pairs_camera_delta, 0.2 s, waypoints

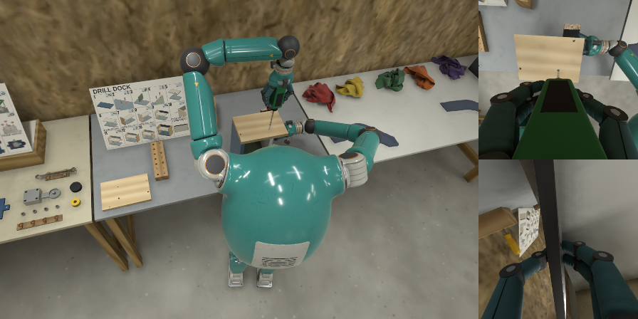R 125 -128 1460, -97 15 -20, 25 58 -77, 9, tips 0 -15 145, 12 11 145, -12 11 145. L 137 -219 1159, -8 58 81, 96 -19 22, 35, tips 0 27 145, 12 -26 146, -12 -25 146. Base. Camera 1235, 7 -58 -81

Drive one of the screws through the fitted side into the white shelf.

R: position x=+0 y=+0 z=+0 grip=-9 thumb thumb_x=+0 thumb_y=+40 thumb_z=-28 index index_x=+0 index_y=-34 index_z=-22 middle middle_x=+0 middle_y=-31 middle_z=-19 | L: position x=+0 y=+2 z=+3 rotation rx=+0.0 ry=+0.0 rz=-0.1 grip=-15 thumb thumb_x=+0 thumb_y=-44 thumb_z=-25 index index_x=+0 index_y=+35 index_z=-16 middle middle_x=+0 middle_y=+35 middle_z=-16 | base forward=+0 left=+0 turn_left=+0.0
